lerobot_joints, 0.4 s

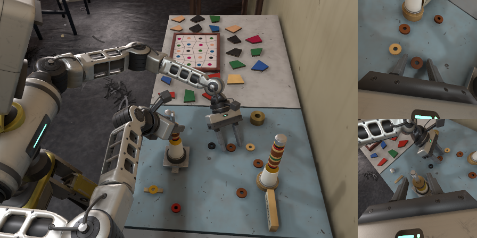R joints 99 10 -92 106 -115 54 51, 415 160 173, 39 60 -71, 84 -54 0, 48. L joints 70 46 -81 67 -62 51 -60, 596 215 16, 32 -63 -71, -89 -46 0, 49. Torso joints 336. Base. Camera 535 -427 848, -12 66 -74, 99 11 -5
{"right_j1.pos": 98.6, "right_j2.pos": 9.5, "right_j3.pos": -92.3, "right_j4.pos": 105.6, "right_j5.pos": -115.4, "right_j6.pos": 53.7, "right_j7.pos": 50.6, "right_grip.pos": 44, "left_j1.pos": 70.2, "left_j2.pos": 46.5, "left_j3.pos": -80.7, "left_j4.pos": 66.9, "left_j5.pos": -62.3, "left_j6.pos": 50.6, "left_j7.pos": -59.7, "left_grip.pos": 44, "t1.pos": 336.2, "forward.pos": 0.0, "left.pos": 0.0, "turn_left.pos": 0.0}

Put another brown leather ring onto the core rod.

{"right_j1.pos": 98.6, "right_j2.pos": 9.5, "right_j3.pos": -92.3, "right_j4.pos": 105.6, "right_j5.pos": -115.3, "right_j6.pos": 53.8, "right_j7.pos": 50.5, "right_grip.pos": 44, "left_j1.pos": 70.2, "left_j2.pos": 46.5, "left_j3.pos": -80.7, "left_j4.pos": 66.9, "left_j5.pos": -62.3, "left_j6.pos": 50.6, "left_j7.pos": -59.7, "left_grip.pos": 0, "t1.pos": 336.1, "forward.pos": 0.2, "left.pos": 0.0, "turn_left.pos": 0.0}
